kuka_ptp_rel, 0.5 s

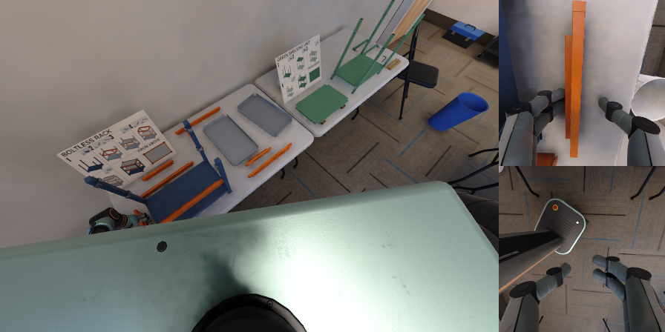R joints -55 10 134 10 -80 60, 124 -242 209, -3 7 -100, 59 -80 -7, 31, tips 0 -25 145, 12 23 146, -12 23 146. L joints -5 32 48 43 -51 -86, 274 534 18, 1 0 -100, -51 86 0, 48, tips 0 33 146, 12 -32 147, -12 -32 147. Torso joints 931. Base. Camera 110 -8 930, 41 -6 -91, -15 -99 0

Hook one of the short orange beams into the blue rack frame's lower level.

R: GRIP(31.4)
L: GRIP(30.2)
L: SET_thumb({thumb_x 0.0, thumb_y -8.5, thumb_z -0.4})
L: SET_index({index_x 0.0, index_y 8.6, index_z -0.3})
L: SET_middle({middle_x 0.0, middle_y 8.6, middle_z -0.1})
